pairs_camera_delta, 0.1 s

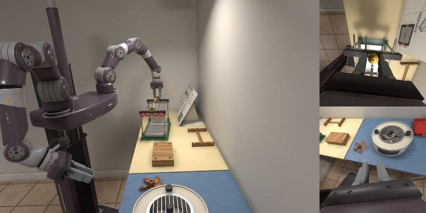R -250 238 659, 75 50 44, 35 26 -90, 26. L -19 -80 1551, 5 95 31, 98 1 -21, 34. Base. Camera 631, -5 -95 -30

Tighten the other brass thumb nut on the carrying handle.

R: position x=+0 y=+0 z=+0 | L: position x=+0 y=-1 z=+1 rotation rx=-1.4 ry=-25.7 rz=-8.1 | base forward=+0 left=+0 turn_left=+0.0
